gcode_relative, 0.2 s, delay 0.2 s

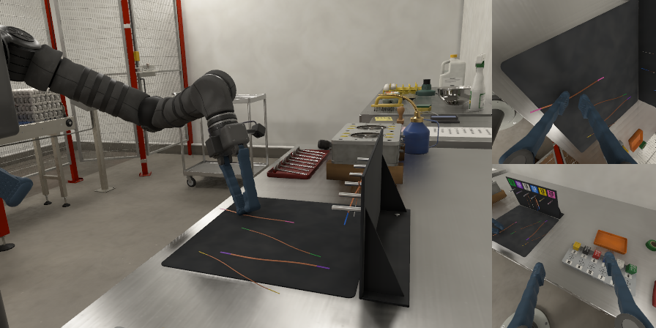R 494 -332 193, 74 18 -65, 36 -92 17, 124. L 639 113 24, 32 -32 -89, 62 -64 45, 21. Camera 805 -610 299, -22 95 -25, 98 21 -5

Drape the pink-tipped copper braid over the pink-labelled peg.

T1 G91 G1 X0.1 Y0.0 Z0.0
T2 G91 G1 X-8.0 Y3.4 Z-2.3 A5.5 B6.0 C1.6 S22.0
